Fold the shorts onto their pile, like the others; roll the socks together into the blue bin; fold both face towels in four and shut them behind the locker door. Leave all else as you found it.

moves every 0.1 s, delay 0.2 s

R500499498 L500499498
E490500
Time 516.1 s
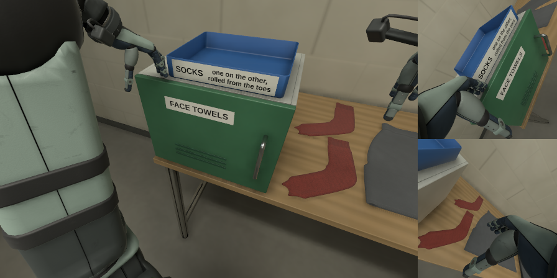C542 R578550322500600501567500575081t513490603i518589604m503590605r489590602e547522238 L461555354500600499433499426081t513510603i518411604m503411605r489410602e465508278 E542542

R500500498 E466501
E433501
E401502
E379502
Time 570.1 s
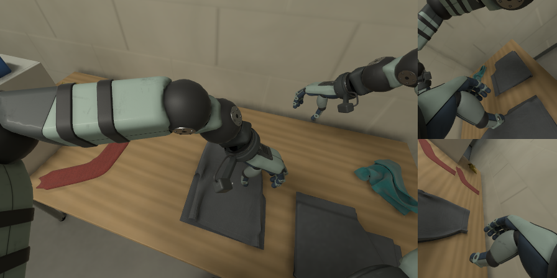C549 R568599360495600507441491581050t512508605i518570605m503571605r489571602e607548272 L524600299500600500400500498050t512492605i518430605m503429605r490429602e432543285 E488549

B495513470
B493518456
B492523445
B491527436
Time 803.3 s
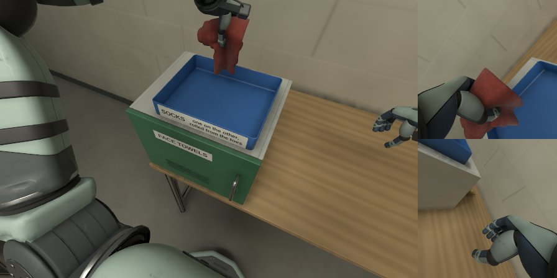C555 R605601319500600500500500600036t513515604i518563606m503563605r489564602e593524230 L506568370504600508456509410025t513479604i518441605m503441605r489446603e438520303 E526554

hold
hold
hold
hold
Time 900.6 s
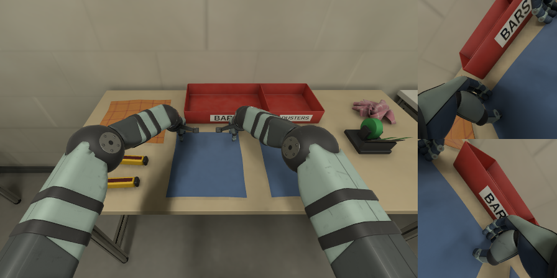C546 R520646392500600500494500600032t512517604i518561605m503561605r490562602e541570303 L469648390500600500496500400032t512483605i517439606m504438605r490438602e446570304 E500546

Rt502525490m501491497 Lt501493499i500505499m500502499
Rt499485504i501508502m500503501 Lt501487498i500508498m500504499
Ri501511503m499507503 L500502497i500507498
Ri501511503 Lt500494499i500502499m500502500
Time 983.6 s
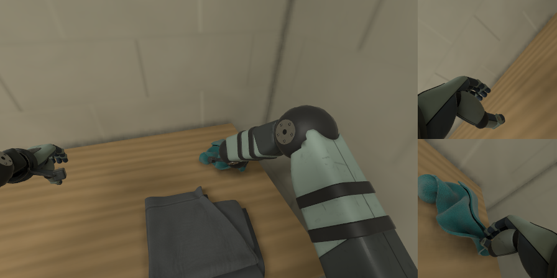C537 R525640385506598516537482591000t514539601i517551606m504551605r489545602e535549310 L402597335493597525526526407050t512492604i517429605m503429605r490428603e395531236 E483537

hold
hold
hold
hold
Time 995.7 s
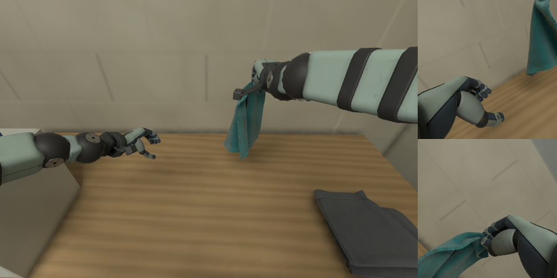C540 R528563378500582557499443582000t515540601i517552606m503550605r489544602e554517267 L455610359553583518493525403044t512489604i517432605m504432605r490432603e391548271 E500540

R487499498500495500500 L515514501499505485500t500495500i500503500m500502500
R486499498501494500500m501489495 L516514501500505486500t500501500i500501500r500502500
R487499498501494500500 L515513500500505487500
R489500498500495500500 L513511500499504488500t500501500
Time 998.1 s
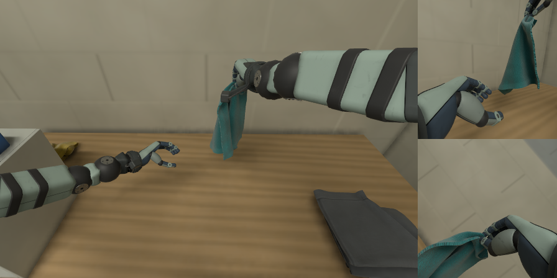C540 R516563377491582557486443581000t515540601i517552606m502549605r489544602e553518268 L468621361583555507491526404040t512487605i517435605m504434605r490434603e392569282 E500540

hold
hold
hold
hold
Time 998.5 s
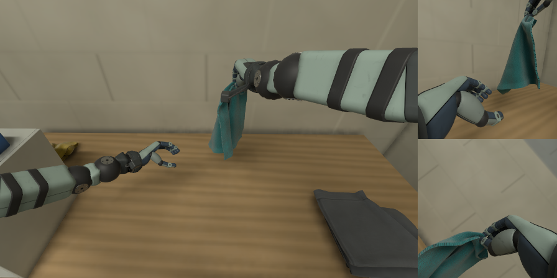C540 R516563377491582557486443581000t515540601i517552606m502549605r489544602e553518268 L468621361583555507491526404040t512487605i517435605m504434605r490434603e392569282 E500540

hold
hold
hold
hold
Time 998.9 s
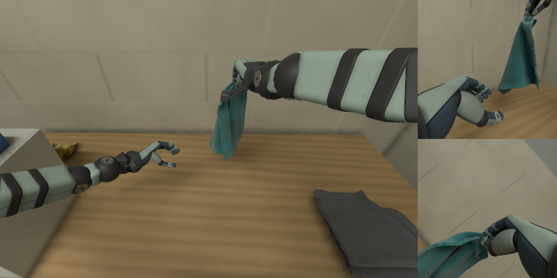C540 R516563377491582557486443581000t515540601i517552606m502549605r489544602e553518268 L468621361583555507491526404040t512487605i517435605m504434605r490434603e392569282 E500540

hold
hold
hold
hold
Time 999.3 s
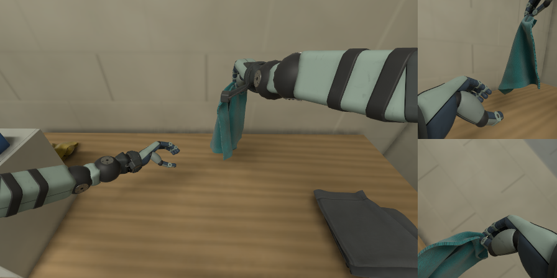C540 R516563377491582557486443581000t515540601i517552606m502549605r489544602e553518268 L468621361583555507491526404040t512487605i517435605m504434605r490434603e392569282 E500540

hold
hold
hold
hold
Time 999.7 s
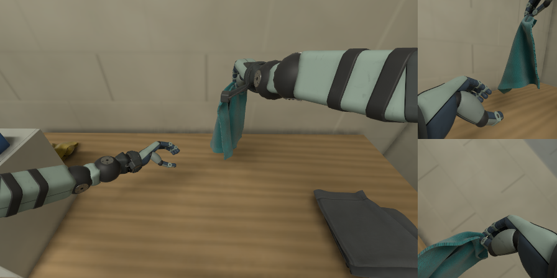C540 R516563377491582557486443581000t515540601i517552606m502549605r489544602e553518268 L468621361583555507491526404040t512487605i517435605m504434605r490434603e392569282 E500540

hold
hold
hold
hold
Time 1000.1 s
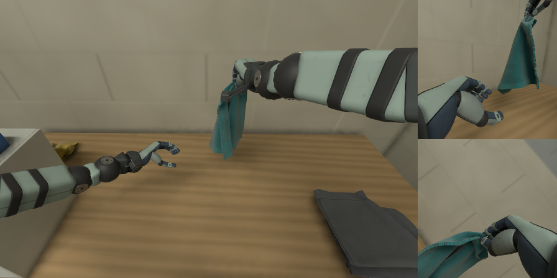C540 R516563377491582557486443581000t515540601i517552606m502549605r489544602e553518268 L468621361583555507491526404040t512487605i517435605m504434605r490434603e392569282 E500540

hold
hold
hold
hold
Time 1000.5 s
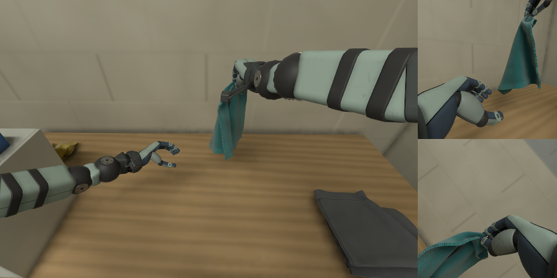C540 R516563377491582557486443581000t515540601i517552606m502549605r489544602e553518268 L468621361583555507491526404040t512487605i517435605m504434605r490434603e392569282 E500540

hold
hold
hold
hold
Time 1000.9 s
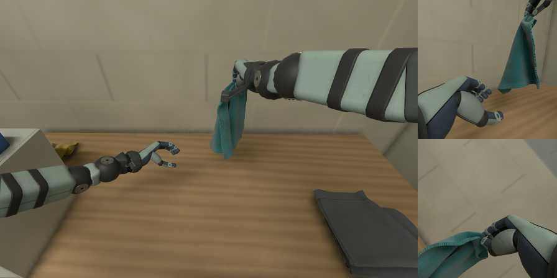C540 R516563377491582557486443581000t515540601i517552606m502549605r489544602e553518268 L468621361583555507491526404040t512487605i517435605m504434605r490434603e392569282 E500540

L506496494500498500500
L511491490499495499500t500499500i500501500
L516487486498492498500m500501500
L521485484498490498500r500501500
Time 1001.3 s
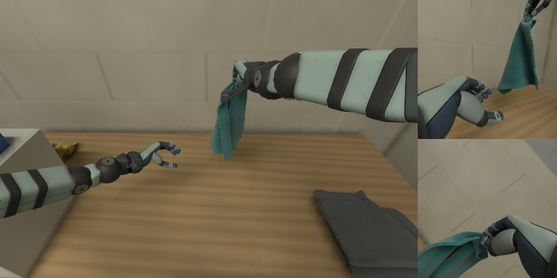C540 R516563377491582556486443581000t515540601i517552606m502549605r489544602e553518268 L469620359583555508493525404040t512487605i517435605m504434605r490434603e391569281 E500540

L525484485498488497500t500499500
L527485487497486497500t500499500i500501500m500501500r500502500
L527487489496486497500t500495500i500503500m500501500
L527489492497486497500t500499500i500502500m500501500e519490514
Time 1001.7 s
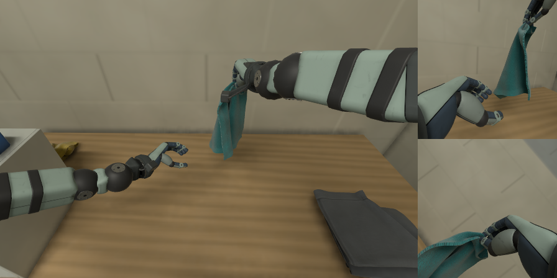C540 R516563377491582557486443581000t515540601i517552606m502549605r489544602e553518268 L478614354583552520510522403038t513486605i517435605m504435605r490435603e392564280 E500540

L526492494497486497500t500495500i500503500m500502500e525491517
L525495495497486498500t500501500i501500500r500501500e530488518
L525496498497486498500t500501500e536490520
L525498501497486497500t500501500i501500500m500501500r500502500
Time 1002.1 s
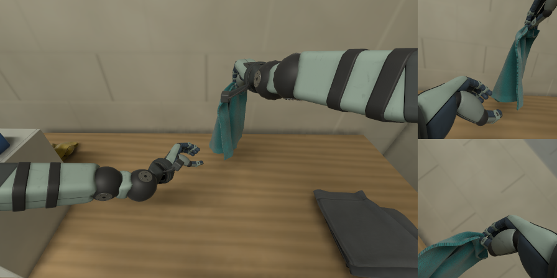C540 R516563377491582556486443581000t515540601i517552606m502549605r489544602e553518268 L489610351579550535531516406033t513483605i517438605m504437605r490436603e399559286 E500540

L522501506497487497500i499500500
L518502510498488498500t500499500i499501500
L513503511498490499500
L509503508498493499500
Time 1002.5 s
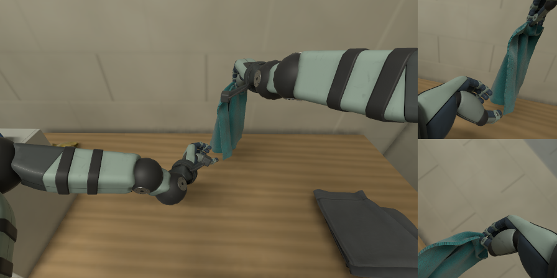C540 R516563377491582557487443581000t515540601i517552606m502549605r489544602e553518268 L499610354573549548549511414033t513484605i518438605m504438605r490438603e415557294 E500540

L504502503
L501500500
hold
hold
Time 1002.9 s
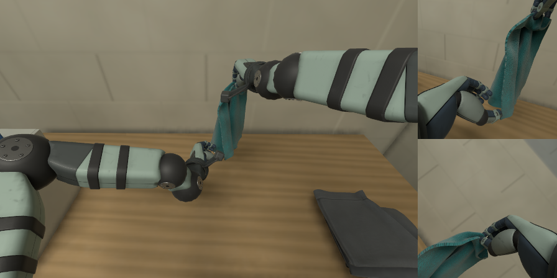C540 R516563377491582556487443581000t515540601i517552606m502549605r489544602e553518268 L502611357569549552556508418032t513483605i517439605m504438605r490438603e425560298 E500540

hold
hold
L499499498
hold
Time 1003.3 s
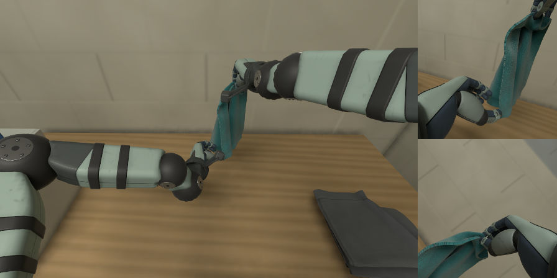C540 R516563377491582557487443581000t515540601i517552606m502549605r489544602e553518268 L502611357569549552556509418032t513483605i517439605m504438605r490438603e425560298 E500540

L499499498
hold
hold
hold
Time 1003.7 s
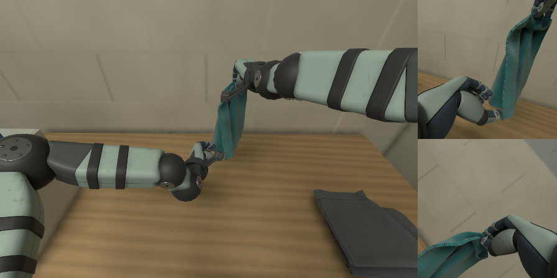C540 R516563377491582557487443581000t515540601i517552606m502549605r489544602e553518268 L502611357569549552556509418032t513483605i517439605m504438605r490438603e425559298 E500540

hold
hold
hold
hold
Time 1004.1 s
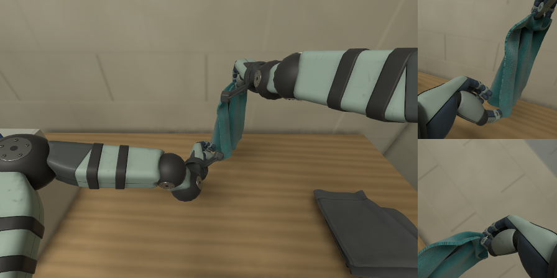C540 R516563377491582557487443581000t515540601i517552606m502549605r489544602e553518268 L502611357569549552556509418032t513483605i517439605m504438605r490438603e425559298 E500540

hold
hold
hold
hold
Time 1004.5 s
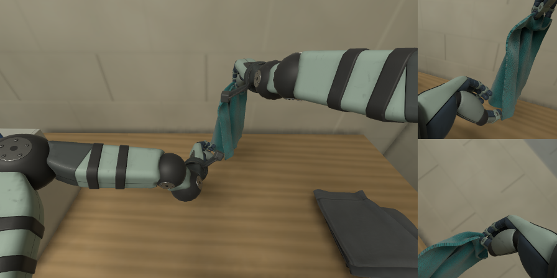C540 R516563377491582557487443581000t515540601i517552606m502549605r489544602e553518268 L502611357569549552556509418032t513483605i517439605m504438605r490438603e425559298 E500540

hold
hold
hold
hold
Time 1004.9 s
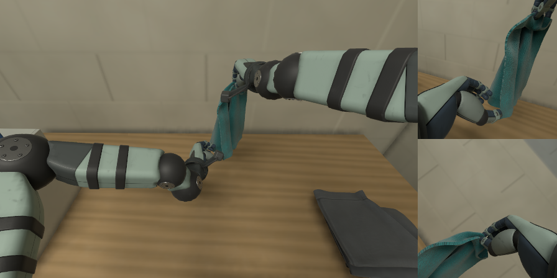C540 R516563377491582557487443581000t515540601i517552606m502549605r489544602e553518268 L502611357569549552556509418032t513483605i517439605m504438605r490438603e425559298 E500540

hold
hold
hold
hold
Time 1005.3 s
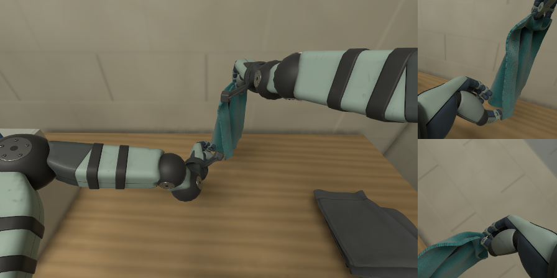C540 R516563377491582557487443581000t515540601i517552606m502549605r489544602e553518268 L502611357569549552556509418032t513483605i517439605m504438605r490438603e425559298 E500540

hold
hold
hold
hold
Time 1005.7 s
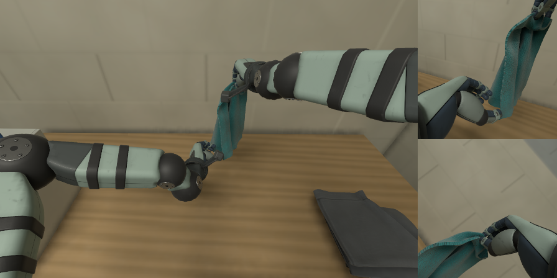C540 R516563377491582557487443581000t515540601i517552606m502549605r489544602e553518268 L502611357569549552556509418032t513483605i517439605m504438605r490438603e425559298 E500540

L502501499
L504503501m500501500
L506504503
L508505504t500499500
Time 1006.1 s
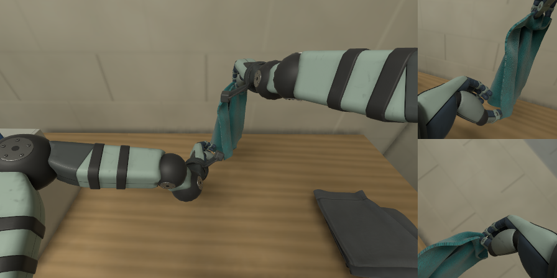C540 R516563377491582557487443581000t515540601i517552606m502549605r489544602e553518268 L502611357569549552556509418032t513483605i517439605m504438605r490438603e425560298 E500540

L510506505
L511507505i500501500r500501500
L510507505
L508505505
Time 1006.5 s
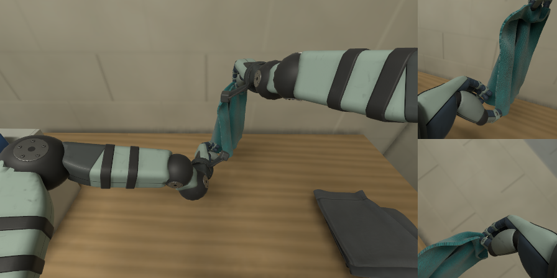C540 R516563377491582557487443581000t515540601i517552606m502549605r489544602e553518268 L506614360569549552556508418031t513483605i517439605m504439605r490438603e428561299 E500540

L507504503
L505503501
L502501500
hold
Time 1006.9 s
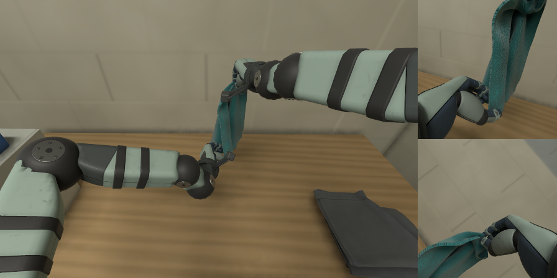C540 R516563377491582557487443581000t515540601i517552606m502549605r489544602e553518268 L509617362569550552556509418031t513482605i517440605m504439605r490439603e432563301 E500540

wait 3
Lt500497500i500503500m500503500r500503500
Lt501491498i500505499m500502499
Lt500499500i500502500m500501500
Lt500495499i500503499m500501500
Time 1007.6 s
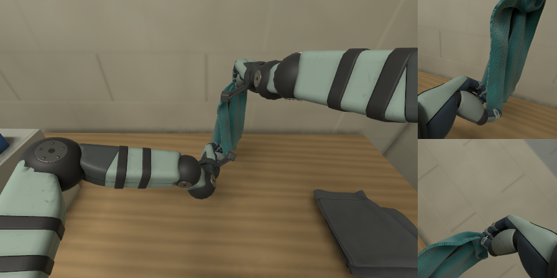C540 R516563377491582557487443581000t515540601i517552606m502549605r489544602e553518268 L510617362569549552556509418028t513481605i517441605m504440605r490440603e433563301 E500540

Lt501488497i500507498m500504499r500504500
Lt500499500i500502500m500502500
Lt499500500
Lt500490497i500505499m500504499r500504499
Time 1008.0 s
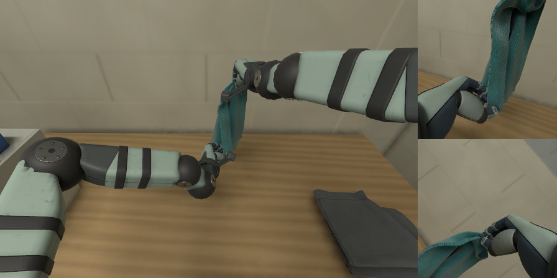C540 R516563377491582557487443581000t515540601i517552606m502549605r489544602e553518268 L509617362569549552556509418014t514472603i517447604m504443604r490443603e433563301 E500540

Lt499503501i500499500m500500501r500500499
Lt500501500i501500500m499500500r499500500
Lt501495498i500504499m500502499r500503500
Lt500503501i500498501m500501500r500501500
